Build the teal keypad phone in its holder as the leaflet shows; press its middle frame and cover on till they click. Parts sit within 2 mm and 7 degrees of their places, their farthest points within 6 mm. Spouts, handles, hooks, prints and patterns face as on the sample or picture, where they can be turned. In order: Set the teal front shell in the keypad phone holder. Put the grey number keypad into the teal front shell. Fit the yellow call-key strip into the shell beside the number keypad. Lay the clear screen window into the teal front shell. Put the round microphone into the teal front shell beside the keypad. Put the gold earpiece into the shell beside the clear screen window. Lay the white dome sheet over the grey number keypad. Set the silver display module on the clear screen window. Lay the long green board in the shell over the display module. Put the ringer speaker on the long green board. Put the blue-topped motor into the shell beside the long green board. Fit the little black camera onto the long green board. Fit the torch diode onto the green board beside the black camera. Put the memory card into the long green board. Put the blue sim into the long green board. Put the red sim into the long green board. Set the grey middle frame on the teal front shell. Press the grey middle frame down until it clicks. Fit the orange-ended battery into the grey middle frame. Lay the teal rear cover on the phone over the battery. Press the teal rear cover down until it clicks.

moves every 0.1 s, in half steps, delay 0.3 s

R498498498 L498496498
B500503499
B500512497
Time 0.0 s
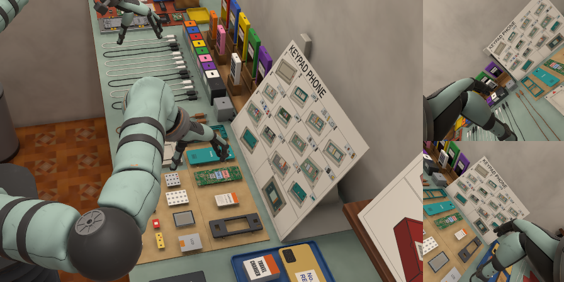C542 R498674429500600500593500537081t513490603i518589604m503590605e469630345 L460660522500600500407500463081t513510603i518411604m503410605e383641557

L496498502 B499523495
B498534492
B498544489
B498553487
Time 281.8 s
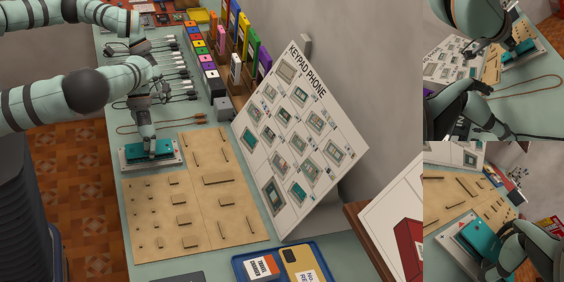C542 R467724489499600499524499403031t513510591i513569592m505538553e441648450 L465714538500600500425500566081t513510603i518411604m503410605e398684605

hold
R498498500
hold
R498498498
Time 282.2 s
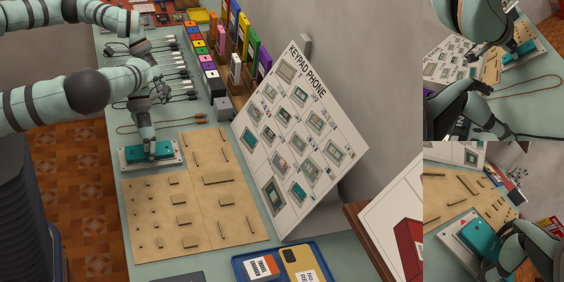C542 R466726489499600498524499403031t513510591i513569592m505538553e442648450 L465714538500600500425500566081t513510603i518411604m503410605e398684605

hold
Rt499505500i501494499
Rt500502500i501498500
Rt500500501i500500501
Rt501499501i500501502
Rt501498502i500501502
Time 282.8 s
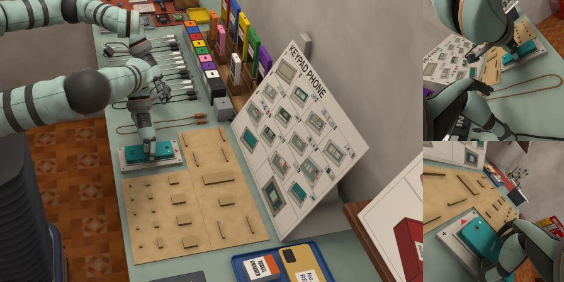C542 R466726489499600498524499403032t513509592i513569592m505538553e442649450 L465714538500600500425500566081t513510603i518411604m503410605e398684605

Rt500499502i500501502
hold
hold
Rt500499500m500499504
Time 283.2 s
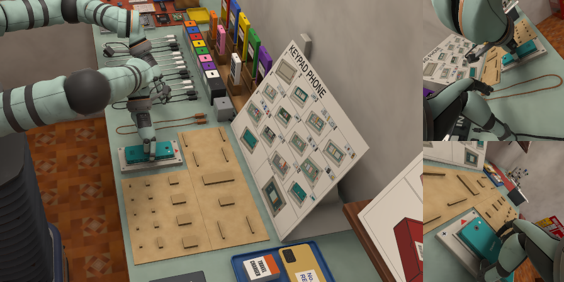C542 R466726489499600498524499403035t513507594i513572595m505538553e442649450 L465714538500600500425500566081t513510603i518411604m503410605e398684605

R498492498m500500505
R498486498i500501500m500500505
R498482500m500500505
R498482500m500499504
R498488498m500499503
R498494498m500500502
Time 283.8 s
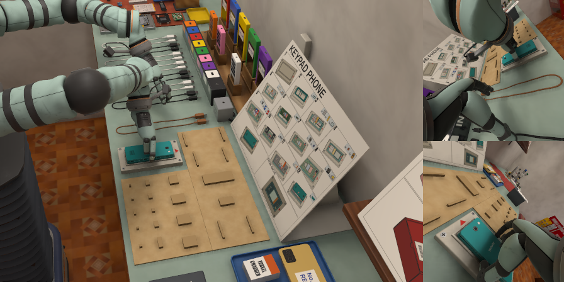C542 R466724489499600498524499403036t513506594i513572595m505537558e441647450 L465714538500600500425500566081t513510603i518411604m503410605e398684605

hold
hold
Rt500504497i500495496
R498498498
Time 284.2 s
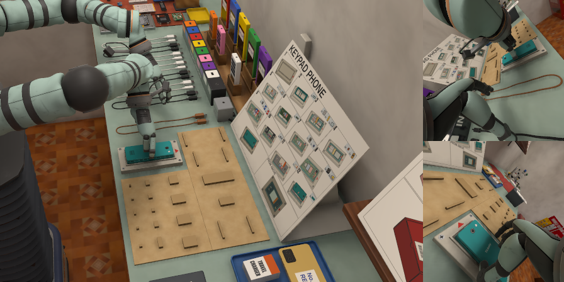C542 R466723489499600498524499403036t513506594i513573595m505537562e441646450 L465714538500600500425500566081t513510603i518411604m503410605e398684605

R498500498t500504497
Rt500504498i500497499
Rt500503499i501496500
R498498498500500498500i500499500
Rt500504500i500497499m500500499
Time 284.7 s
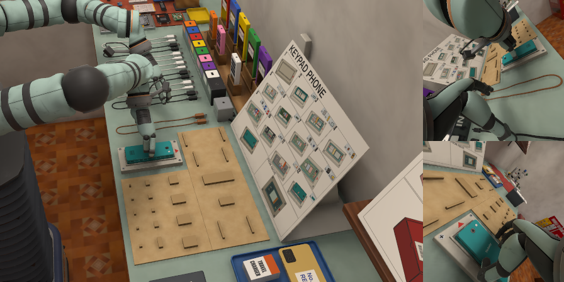C542 R466723489499600498524499403028t513511591i513567592m505537562e441646450 L465714538500600500425500566081t513510603i518411604m503410605e398684605

R496500498t500501500i500499500m499500500
Rt500502500i500496499m500500499
R498500498t501500500i500500501m500500501
R498502498t501500500i500501500
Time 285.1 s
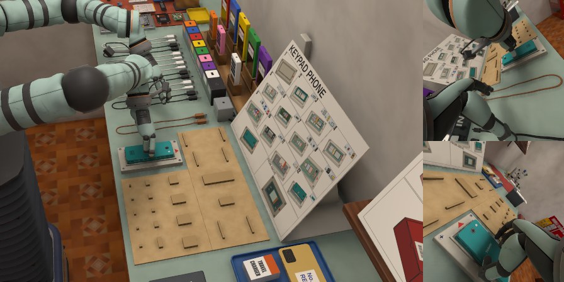C542 R466723489500600498524498403023t513515590i513564591m505537562e441647450 L465714538500600500425500566081t513510603i518411604m503410605e398684605

R498504498t500499500
R498506498
R498506498
R498510498
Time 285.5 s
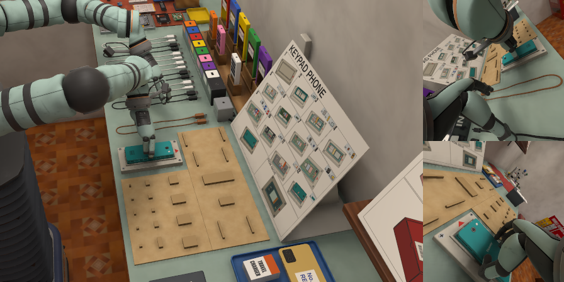C542 R466724489500600498524498403023t514515590i513564591m505537563e441647450 L465714538500600500425500566081t513510603i518411604m503410605e398684605

R498512498i500500501
R498516498500500500500
R500520498
R498522498t499499501i499499502
